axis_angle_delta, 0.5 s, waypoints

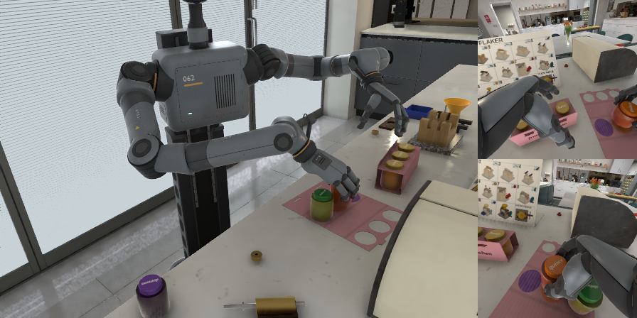R 550 195 69, -15 47 -87, 96 29 -1, 51, tips 17 11 123, 26 78 125, 6 78 125, -15 72 121. L 464 389 164, 25 -43 -87, -87 -49 0, 90, tips 17 7 124, 28 -100 125, 6 -100 125, -17 -99 121. Base. Camera 1218 -373 587, -82 34 -45, 41 91 -5

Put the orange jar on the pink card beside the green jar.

right position: -0.1 0.0 -0.6; rotation: 0.58 -0.65 -0.49 0.1; gripper: 3.6; thumb: 0.3 2.0 -0.3; index: -0.1 -1.2 -0.2; middle: 0.0 -0.8 -0.2; ring: 0.0 0.0 0.0
left position: -0.1 0.0 0.0; rotation: -0.58 -0.81 -0.02 0.1; index: 0.0 0.1 0.0; middle: 0.0 -0.1 0.0; ring: 0.0 0.0 0.0
base: 0.0 0.0 0.0
